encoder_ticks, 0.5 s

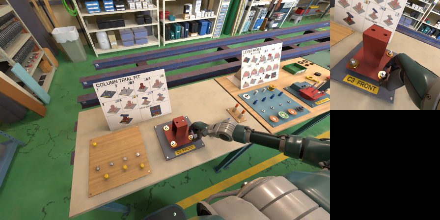R joints -20 77 -17 112 51 -21 44, 406 -295 916, 0 35 -94, 100 0 0, 18, tips 15 24 124, 15 70 125, 6 43 74, -10 41 66, -21 39 59. Torso joints 840. Base. Head -20 49. Camera 125 -33 1558, 61 -22 -76, -34 -94 0
1824,2919,1849,3327,2631,1809,2550,18,15,24,124,15,70,125,6,43,74,-10,41,66,-21,39,59,840,0,0,2048,1820,2608

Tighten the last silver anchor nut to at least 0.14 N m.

1824,2919,1850,3328,2630,1808,2552,4,15,35,124,15,59,125,6,43,74,-10,40,65,-21,39,59,840,0,0,2048,1821,2608
